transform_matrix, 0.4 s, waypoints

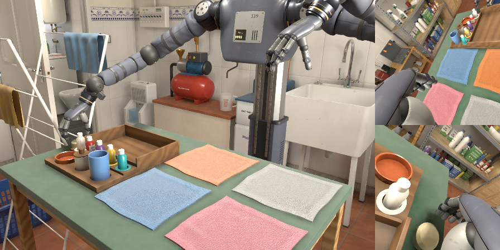R 583 -512 55, 0 0 -100, 98 -22 0, 70, tips 15 4 124, 21 89 126, 4 89 126, -13 90 122, -27 90 109. L 380 280 382, 0 0 -100, -77 64 0, 96, tips 15 12 123, 21 -106 124, 4 -106 125, -13 -107 122, -28 -104 102. Base. Camera 1237 634 507, -73 -61 -32, -64 77 -1
right matrix: 0.219 0.976 -0.003 0.583 0.976 -0.219 0.003 -0.512 0.002 -0.004 -1.000 0.055; gripper: 0.070; thumb: 0.015 0.004 0.124; index: 0.021 0.089 0.126; middle: 0.004 0.089 0.126; ring: -0.013 0.090 0.122; little: -0.027 0.090 0.109
left matrix: -0.643 -0.766 0.002 0.380 -0.766 0.643 0.003 0.280 -0.003 0.000 -1.000 0.382; gripper: 0.096; thumb: 0.015 0.012 0.123; index: 0.021 -0.106 0.124; middle: 0.004 -0.106 0.125; ring: -0.013 -0.107 0.122; little: -0.028 -0.104 0.102
base: 0.000 0.000 0.000

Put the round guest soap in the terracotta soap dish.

right matrix: 0.221 0.975 -0.003 0.583 0.975 -0.221 0.000 -0.512 0.000 -0.003 -1.000 0.028; middle: 0.004 0.089 0.125; little: -0.028 0.092 0.108
left matrix: -0.643 -0.766 0.002 0.380 -0.766 0.643 0.003 0.281 -0.003 0.000 -1.000 0.382
